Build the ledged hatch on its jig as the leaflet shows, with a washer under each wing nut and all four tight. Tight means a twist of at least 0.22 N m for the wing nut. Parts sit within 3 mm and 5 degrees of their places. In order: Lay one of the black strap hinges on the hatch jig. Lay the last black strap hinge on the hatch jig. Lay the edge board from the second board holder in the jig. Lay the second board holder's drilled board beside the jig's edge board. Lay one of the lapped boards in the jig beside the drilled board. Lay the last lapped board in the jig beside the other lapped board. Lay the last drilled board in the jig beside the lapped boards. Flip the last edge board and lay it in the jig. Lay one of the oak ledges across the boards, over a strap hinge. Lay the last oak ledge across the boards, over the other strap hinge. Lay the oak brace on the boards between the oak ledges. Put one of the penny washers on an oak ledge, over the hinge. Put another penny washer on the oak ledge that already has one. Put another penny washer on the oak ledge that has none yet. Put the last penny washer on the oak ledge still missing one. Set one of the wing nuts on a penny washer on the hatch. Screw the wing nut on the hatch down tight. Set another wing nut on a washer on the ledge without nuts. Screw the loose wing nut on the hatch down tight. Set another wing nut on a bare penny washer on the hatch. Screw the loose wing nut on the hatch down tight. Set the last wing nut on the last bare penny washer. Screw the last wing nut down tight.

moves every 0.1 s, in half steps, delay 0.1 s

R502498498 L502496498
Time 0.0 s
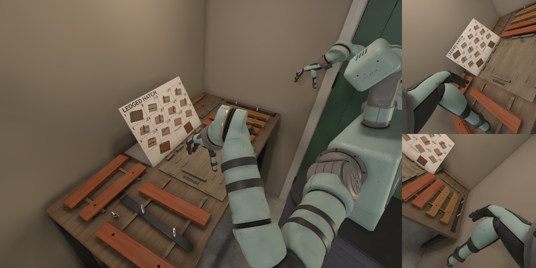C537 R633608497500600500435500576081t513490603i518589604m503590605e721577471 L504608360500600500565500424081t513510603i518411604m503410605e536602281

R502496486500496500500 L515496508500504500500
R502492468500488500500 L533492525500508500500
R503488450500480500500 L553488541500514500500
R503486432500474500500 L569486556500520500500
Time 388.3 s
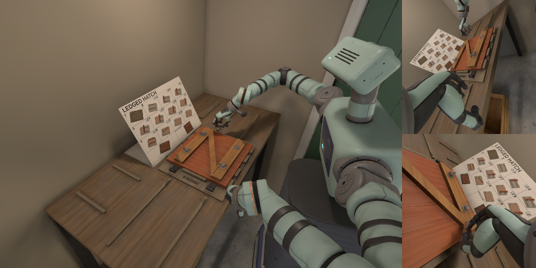C537 R529658471500600500400500501005t514526590i515549592m505538555e613605514 L530648348500600500538500408027t513488591i513433591m506463562e570585263

R518496470500464500500i501496498
R518496470500464500500t500504498
R520496472500464500500t500503499i500497499
R520496472500464500500
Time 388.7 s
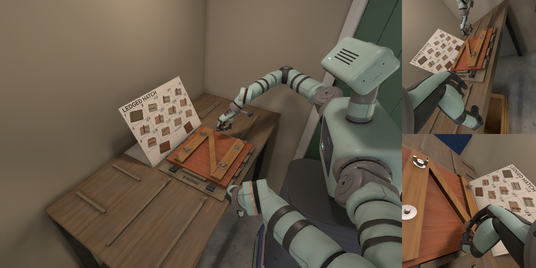C537 R533658464499600500404499473005t515526590i516549592m505537556e614603515 L529648348500600500538500408027t513488591i513433591m506463562e570585263

R518498470498464500500
R518498470498464500500
R518496470500464500500
R520496470500464498500
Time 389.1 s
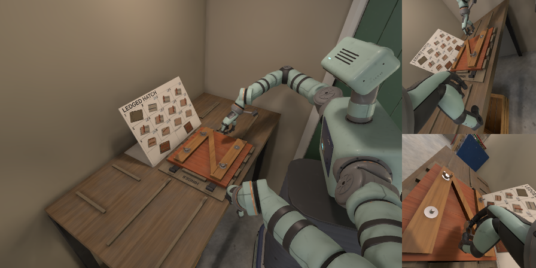C537 R537658458499600500415499447005t515526590i515549592m505537556e615604515 L530648348500600500538500408027t513488591i513433591m506463562e570585263

R520496472500464498500
R518496472500464500500
R518498470500464500500t500504499i501496498
R520498470500464500500t500503499
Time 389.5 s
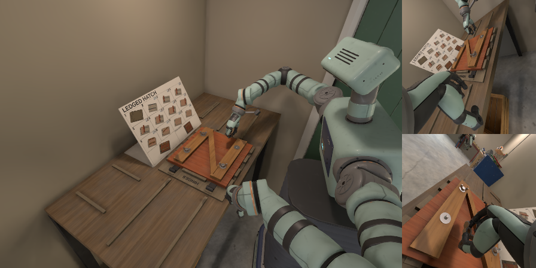C537 R541658451499600500433500426005t515526590i515549592m505537556e613604514 L530648348500600500538500408027t513488591i513433591m506463562e570585263

R520496472498464500500
R518496472498464500500i500497499
R515504476500470500500
R512520483500480498500
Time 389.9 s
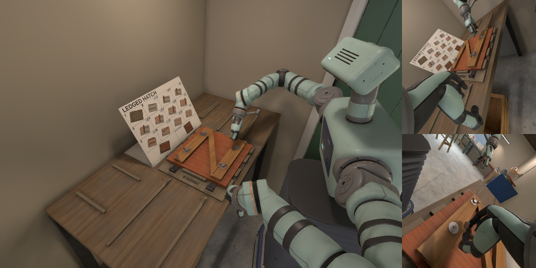C537 R545658445499600500455499410005t514525591i515549592m505537556e610607513 L530648348500600500538500408027t513488591i513433591m506463562e570585263

R507522493500490498500
hold
hold
hold
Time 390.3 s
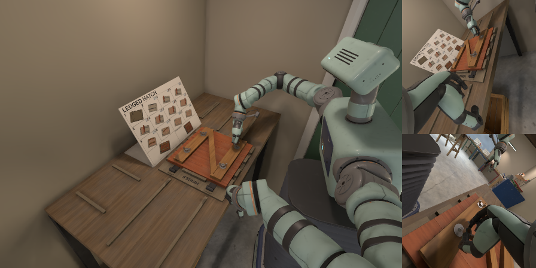C537 R546662444500600500462500408005t514526591i515549592m505537556e608610512 L529648348500600500538500408027t513488591i513433591m506463562e570585263

R507500491499500504500
R510504483497500506500
R508506489497500504500
R504506497
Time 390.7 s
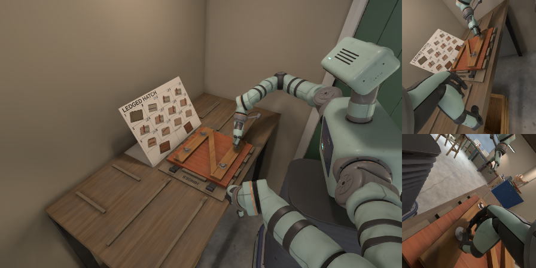C537 R546662442498600499462498408005t514526591i515549592m505537556e609610512 L530648348500600500538500408027t513488591i513433591m506463562e570585263

R502504500
R500502502
R500502500
R501500496
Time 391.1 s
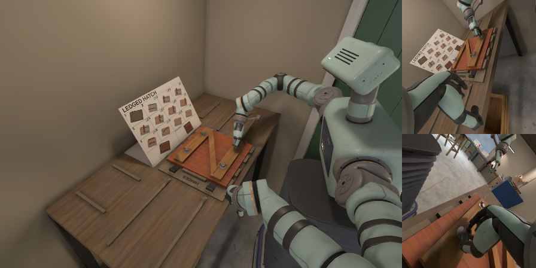C537 R547664442497600499462498408005t514526591i515549592m505537556e609612512 L530648348500600500538500408027t513488591i513433591m506463562e570585263

R504498497
R506498499
R504498501i501497498
R504498503
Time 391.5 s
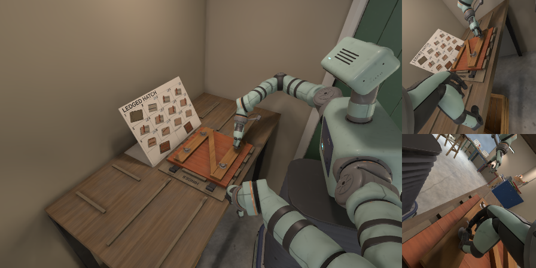C537 R547665441497600499462498408005t514525591i515549592m505537556e609612512 L530648348500600500538500408027t513488591i513433591m506463562e570585263

R502500502
R500500500500502500500t501503499
R500500500500516500500
R500498500500530502500
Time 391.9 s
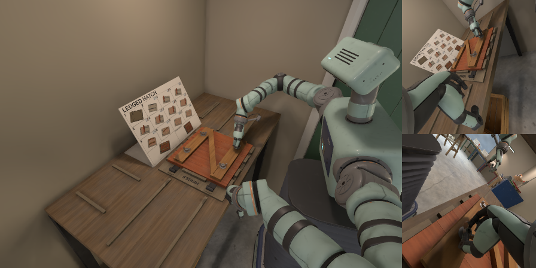C537 R547665441498600499460498409005t514525591i516549592m505537556e609612512 L529648348500600500538500408027t513488591i513433591m506463562e570585263

R502498500500536502500
R502498500500536500500
R502498500500536500500
R502498500500534500500t501502499i500498499
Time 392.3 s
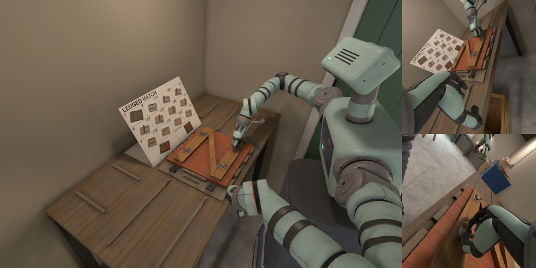C537 R547665441497600499437497423005t514525591i516549592m505537556e611611513 L530648348500600500538500408027t513488591i513433591m506463562e570585263

R502498500500520500500t500501500i500499500
Rt500499500i500501500
Rt500498500
Rt500498500i500502500
Rt500497500i500503500
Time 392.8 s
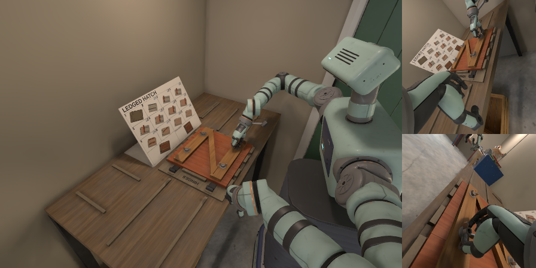C537 R547665442497600500428497431007t514524591i516550592m505537556e612611514 L530648348500600500538500408027t513488591i513433591m506463562e570585263

Rt500496500i500504500
Rt500498500i499505500m500500503
Rt500501500m500500505
Rm500500505
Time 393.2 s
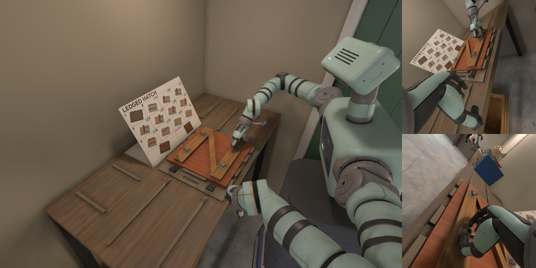C537 R547665441497600500428497431013t514520591i515555592m505537557e612611514 L530648348500600500538500408027t513488591i513433591m506463562e570585263

R502496500t500499500i499504500m500500504
R502494500
R502494500
R502492500t500496500i500503500
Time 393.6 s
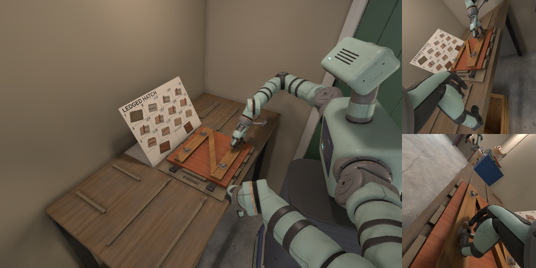C537 R547665442497600500428497431014t514521591i514558592m505537562e612611514 L530648348500600500538500408027t513488591i513433591m506463562e570585263

R502492500t500497500
R502492498t499495500i499505500
R502492498t500498500i500502500
R502492500t498495500i499506500
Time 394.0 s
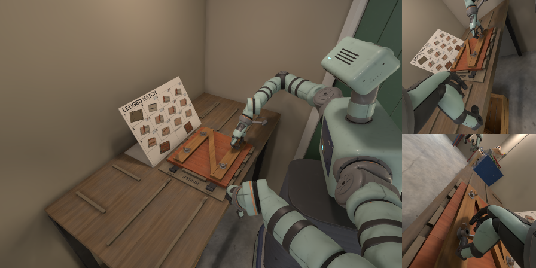C537 R547664441497600500428498431020t514517591i514562592m505537562e612610514 L530648348500600500538500408027t513488591i513433591m506463562e570585263

Rt500498500i500502500
R502494500t500494501i499506500
R502492498t500498500i499502500
R502492498t500493503i499506503
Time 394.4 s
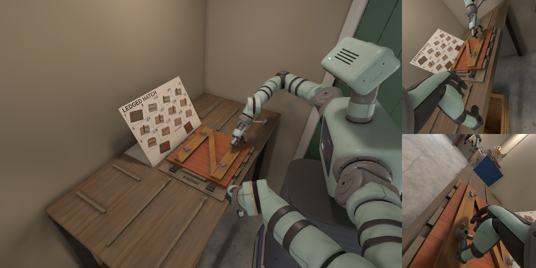C537 R547663442497600500428498431028t513512591i513567592m505537562e612610514 L530648348500600500538500408027t513488591i513433591m506463562e570585263

R502492500t500498500i500501499
R504494503t500494504i500506505
R507496505i500503503
R511498508t500493508i500508508
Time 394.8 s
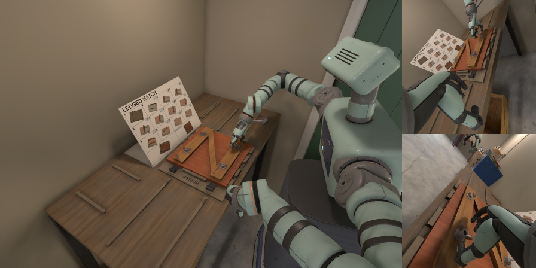C537 R547662442497600500428498431035t513507594i512573595m505537562e612609514 L530648348500600500538500408027t513488591i513433591m506463562e570585263

R513498510500500498500t500497503i500502502
R515496510t500495506i500506507
R517496512500500498500i500502503
R517498512t501494505i500505505
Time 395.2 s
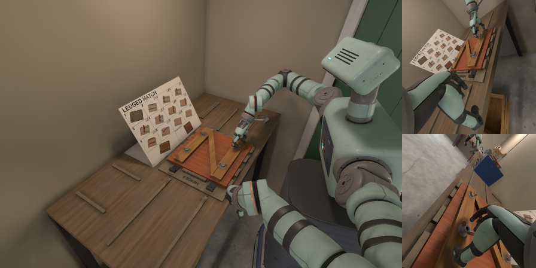C537 R549662444498600500428498431045t513500601i512580602m505537562e615608515 L530648348500600500538500408027t513488591i513433591m506463562e570585263

R515498510500500498500i500503502
R511498508
R507498505500500498500t499499501
Rt499499500
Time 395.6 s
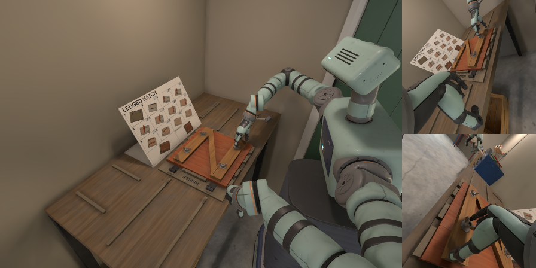C537 R552662446499600500428499431052t514496604i512584605m505537562e618606516 L530648348500600500538500408027t513488591i513433591m506463562e570585263

hold
hold
R497496510500496500500
R493496521500492500500
R496498528500490500500
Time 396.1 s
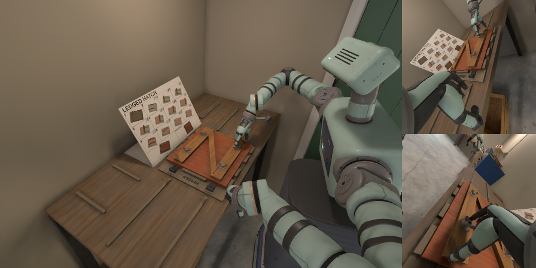C537 R552662447500600500428500431053t513495604i512583605m505537562e618605516 L530648348500600500538500408027t513488591i513433591m506463562e570585263

R504498533500488500500
R516496528500486500500
R530498520500486500500
R536500503500486500500i501496501
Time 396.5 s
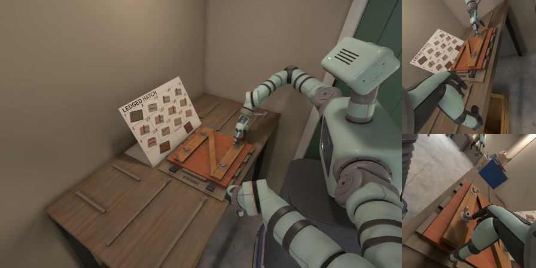C537 R552662453500600500435500424054t513495604i512587604m505537562e622603517 L529648348500600500538500408027t513488591i513433591m506463562e570585263

R534500484500484500500i502495502
R516500470500482500500e482504498
R497498461500482500500i503498501
R476496467500484498500i502501500
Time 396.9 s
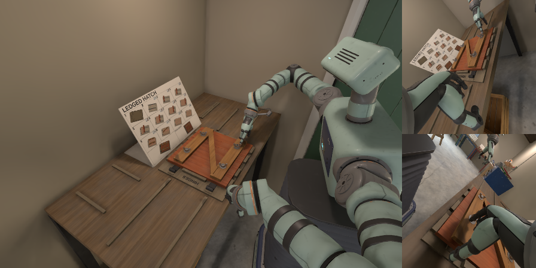C537 R558662451499600500445499417051t513495604i512581606m505537562e624602517 L530648348500600500538500408027t513488591i513433591m506463562e570585263

R460498481500484498500i502504499
R455498502500484500500i501506499
R461496523500486502500i500507498
R477496537500486502500i499506498
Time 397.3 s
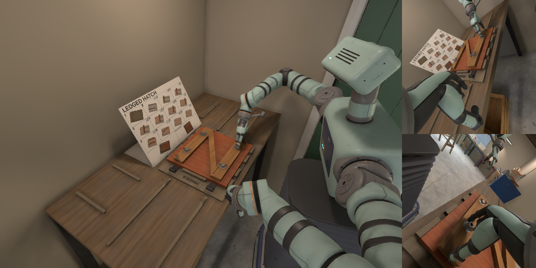C537 R550662448500600500456500410051t513495604i516580606m505537562e614607515 L530648348500600500538500408027t513488591i513433591m506463562e570586263

R496498544502486502500i497503499
R517498539502486500500i498500500
R531498526500486500500i498496501
R535500507500486500500i498492502
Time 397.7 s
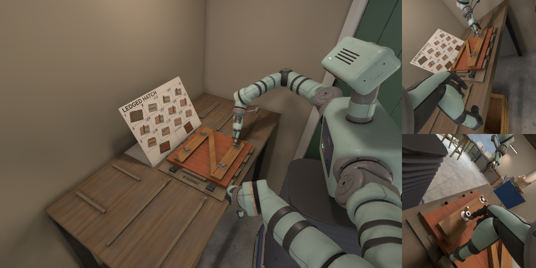C537 R548662455500600500466500406057t513495604i514592603m505537562e616607515 L529648348500600500538500408027t513488591i513433591m506463562e570585263

R536500487502484500500i502491503
R527500467500482498500i504493503
R506500458500482498500i504498502
R479498463500482500500
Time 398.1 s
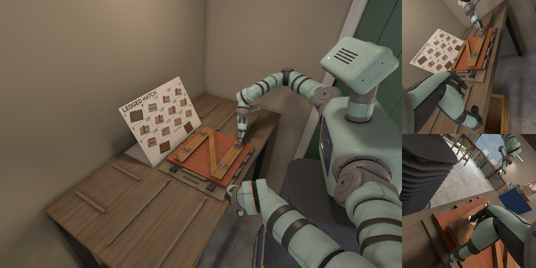C537 R554662453499600500477500403051t513495604i511580606m505537562e617607516 L530648348500600500538500408027t513488591i513433591m506463562e570585263

R459498476502484500500i503504499
R454498498502484500500i501507498
R459496517500484500500i500507498
R473496535500486502500i500506498
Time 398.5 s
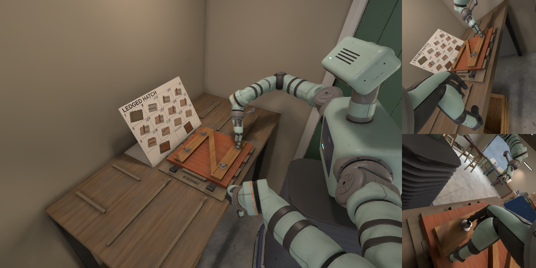C537 R548662448500600500488500401050t513495604i515578607m505537562e607611512 L530648348500600500538500408027t513488591i513433591m506463562e570585263

R490498545500488502500i498505498
R509500540502488500500
R526500530502486500500i497496500
R537502511502484500500i499494501
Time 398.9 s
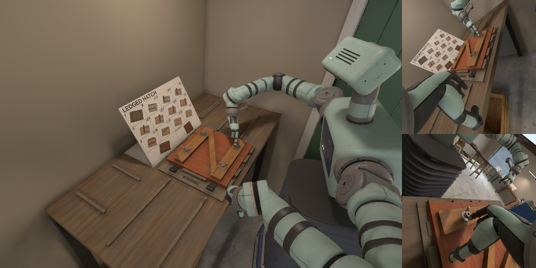C537 R544662455499600500501500400056t513495604i513590603m505537562e606611511 L529648347500600500538500408027t513488591i513433591m506463562e570585263

R540502489502484500500i503495501
R524498469502482500500i503500499
R504496458500482498500i503504497
R481498463500484498500i502508496
